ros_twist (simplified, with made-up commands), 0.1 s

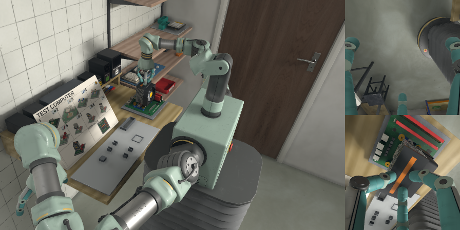R 502 -487 185, 1 0 -100, -100 2 -1, 25, tips 0 -20 146, 18 11 146, -18 10 146. L 327 429 307, 0 0 -100, 30 -95 0, 142, tips 0 82 147, 71 -41 147, -71 -41 147. Base. Camera -89 765 1011, 24 -76 -60, -92 -38 12

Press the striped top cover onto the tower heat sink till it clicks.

right_twist: {linear: {x: 0.001, y: -0.006, z: -0.020}, angular: {x: 0.00, y: 0.00, z: 0.00}}
right_gripper: {position: 0.019}
right_thumb: {thumb_x: 0.000, thumb_y: 0.046, thumb_z: -0.014}
right_index: {index_x: -0.045, index_y: -0.030, index_z: -0.028}
right_middle: {middle_x: 0.054, middle_y: -0.036, middle_z: -0.027}
left_twist: {linear: {x: 0.000, y: 0.000, z: 0.000}, angular: {x: 0.00, y: 0.00, z: 0.00}}
left_gripper: {position: 0.142}
left_thumb: {thumb_x: 0.000, thumb_y: 0.000, thumb_z: 0.000}
left_index: {index_x: 0.000, index_y: 0.000, index_z: 0.000}
left_middle: {middle_x: 0.000, middle_y: 0.000, middle_z: 0.000}
cmd_vel: {linear: {x: 0.000, y: 0.000}, angular: {z: 0.00}}
